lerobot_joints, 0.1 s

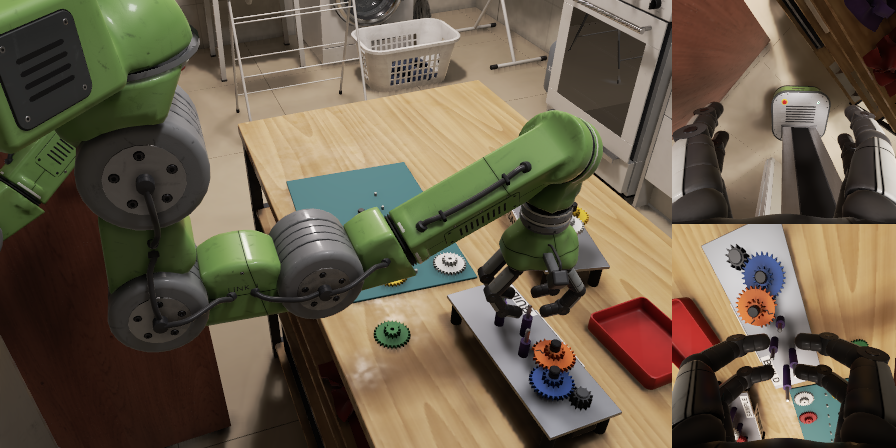R joints 48 -7 81 40 116 152 -50, 379 -526 133, -1 1 -100, -47 88 1, 23, tips 18 -20 130, 18 18 130, -18 19 130, -18 -19 130. L joints -12 -49 84 83 106 164 -153, 363 138 106, 0 0 -100, 0 -100 0, 126, tips 18 74 147, 18 -74 147, -18 -74 147, -18 74 147. Torso joints 747. Base. Camera -285 -589 762, 70 37 -61, 44 -90 -4
{"right_j1.pos": 47.8, "right_j2.pos": -7.0, "right_j3.pos": 81.0, "right_j4.pos": 40.0, "right_j5.pos": 116.4, "right_j6.pos": 152.2, "right_j7.pos": -49.5, "right_grip.pos": 18, "right_thumb_x.pos": 18.4, "right_thumb_y.pos": -20.5, "right_thumb_z.pos": 130.3, "right_index_x.pos": 18.4, "right_index_y.pos": 18.4, "right_index_z.pos": 129.8, "right_middle_x.pos": -18.4, "right_middle_y.pos": 18.5, "right_middle_z.pos": 129.6, "right_ring_x.pos": -18.4, "right_ring_y.pos": -18.6, "right_ring_z.pos": 129.6, "left_j1.pos": -11.7, "left_j2.pos": -48.5, "left_j3.pos": 84.2, "left_j4.pos": 82.5, "left_j5.pos": 105.7, "left_j6.pos": 164.1, "left_j7.pos": -152.6, "left_grip.pos": 100, "left_thumb_x.pos": 18.4, "left_thumb_y.pos": 74.0, "left_thumb_z.pos": 146.6, "left_index_x.pos": 18.4, "left_index_y.pos": -74.1, "left_index_z.pos": 146.5, "left_middle_x.pos": -18.4, "left_middle_y.pos": -74.1, "left_middle_z.pos": 146.5, "left_ring_x.pos": -18.4, "left_ring_y.pos": 74.1, "left_ring_z.pos": 146.5, "t1.pos": 746.7, "forward.pos": 0.0, "left.pos": 0.0, "turn_left.pos": 0.0}

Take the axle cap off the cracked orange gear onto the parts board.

{"right_j1.pos": 50.5, "right_j2.pos": 0.2, "right_j3.pos": 75.0, "right_j4.pos": 37.0, "right_j5.pos": 121.0, "right_j6.pos": 146.5, "right_j7.pos": -40.1, "right_grip.pos": 14, "right_thumb_x.pos": 18.4, "right_thumb_y.pos": -19.5, "right_thumb_z.pos": 130.3, "right_index_x.pos": 18.4, "right_index_y.pos": 19.4, "right_index_z.pos": 130.8, "right_middle_x.pos": -18.4, "right_middle_y.pos": 19.5, "right_middle_z.pos": 130.6, "right_ring_x.pos": -18.4, "right_ring_y.pos": -19.6, "right_ring_z.pos": 130.6, "left_j1.pos": -11.7, "left_j2.pos": -49.1, "left_j3.pos": 85.4, "left_j4.pos": 81.9, "left_j5.pos": 105.3, "left_j6.pos": 164.5, "left_j7.pos": -153.0, "left_grip.pos": 100, "left_thumb_x.pos": 18.4, "left_thumb_y.pos": 74.0, "left_thumb_z.pos": 146.6, "left_index_x.pos": 18.4, "left_index_y.pos": -74.1, "left_index_z.pos": 146.5, "left_middle_x.pos": -18.4, "left_middle_y.pos": -74.1, "left_middle_z.pos": 146.5, "left_ring_x.pos": -18.4, "left_ring_y.pos": 74.1, "left_ring_z.pos": 146.5, "t1.pos": 743.5, "forward.pos": 0.0, "left.pos": 0.0, "turn_left.pos": 0.0}
